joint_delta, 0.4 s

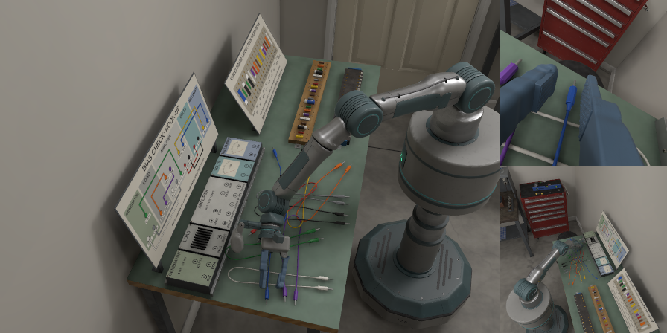R joints -44 77 62 98 51 36, 476 700 41, -19 90 -40, 95 26 15, 32. Torso joints 267. Base. Camera 214 1369 1328, 27 -63 -73, -94 -34 -5

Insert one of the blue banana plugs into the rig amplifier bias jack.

R492529465502493502487 B500500500
